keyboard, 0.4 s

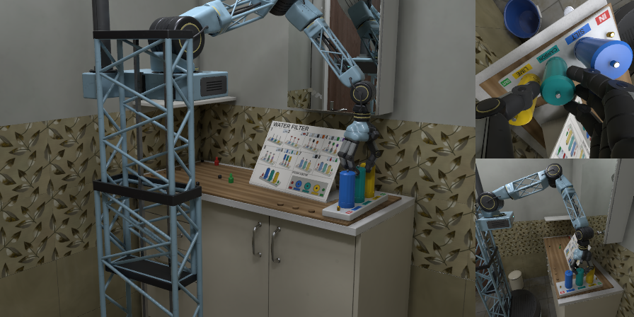R 449 466 2063, -1 100 0, -95 -1 -30, 54, tips 0 -35 175, 30 26 177, 0 42 178, -30 27 177. Base. Camera 1493, 0 20 98, 100 0 0

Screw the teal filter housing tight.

> z19 thumb 0 -11 0 index 0 17 1 middle 0 8 -1 ring 0 16 0
